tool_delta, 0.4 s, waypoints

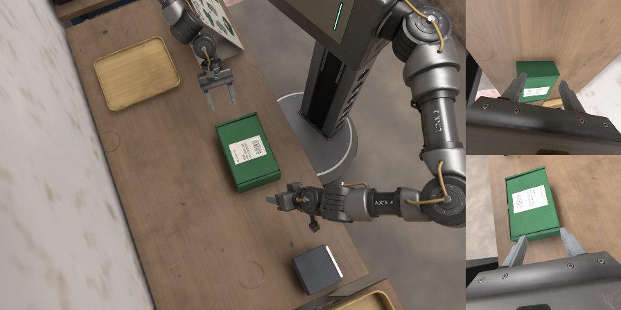R -107 1164 613, 20 77 -61, -95 -1 -32, 66. L 73 1156 289, -43 85 30, -89 -34 -31, 66. Base. Camera 1325, -6 94 35, 100 6 0

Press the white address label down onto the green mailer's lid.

R483511476501500501500 L499500500500500500500 B500500500
